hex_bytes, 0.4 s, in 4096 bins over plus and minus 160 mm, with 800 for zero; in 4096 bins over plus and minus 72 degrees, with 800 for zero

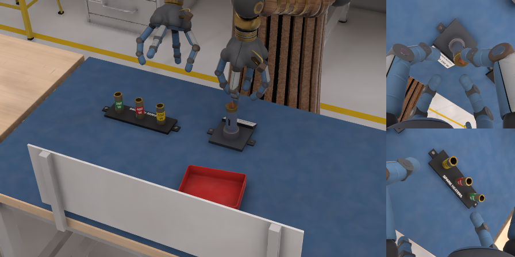R -121 1138 1659, -18 80 -57, -95 0 30, 129, tips 0 -78 179, 145 0 158, 0 70 179, -145 0 158. L 109 1134 1496, -5 100 -7, -41 -8 -91, 53, tips 0 36 179, 37 0 179, 0 -37 179, -37 0 179. Camera 1307, -2 65 76, 100 3 0

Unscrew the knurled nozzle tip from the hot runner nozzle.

7FC8037FA80080080081E8008A6800800800800800746801800800800700894A0287B8169B5C3F8007C67ED7D98007F28008277F28148007F2
